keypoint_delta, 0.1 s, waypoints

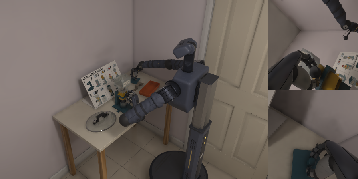R 2 1405 2221, 0 100 0, -62 1 79, 33, tips 15 22 124, 23 70 125, 6 71 125, -10 40 66, -21 39 60. L -50 1275 1747, -76 0 65, -32 86 -38, 34, tips 14 -22 124, 25 -71 125, 5 -70 125, -10 -43 56, -22 -42 51. Base. Camera 1441, 0 57 82, 100 0 0

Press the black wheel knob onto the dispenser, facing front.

R500500499497500506505499496t500504500i500496500m500496500r500500500l500500499 L500499500495516493506486506t501507500i500492500m501490500r500503505l501503504 B500500500
